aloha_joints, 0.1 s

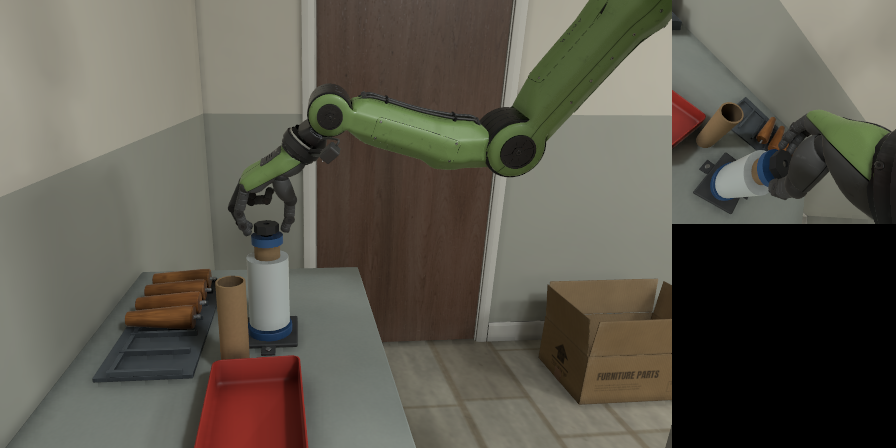R joints 26 13 79 -68 -3, 625 -301 1009, -1 -23 -97, 100 -6 0, 47, tips 15 16 124, 24 78 126, 6 78 125, -10 40 66. Torso joints 896. Camera 599 451 1251, -12 -95 -30, -99 12 1
[0.453, 0.226, 1.382, -1.189, -0.055, 0.49, 0.015, 0.016, 0.124, 0.024, 0.078, 0.126, 0.006, 0.078, 0.125, -0.010, 0.040, 0.066, 0.896]

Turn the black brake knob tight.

[0.452, 0.226, 1.378, -1.185, -0.054, 0.39, 0.015, 0.021, 0.124, 0.024, 0.073, 0.126, 0.006, 0.074, 0.125, -0.010, 0.040, 0.066, 0.896]
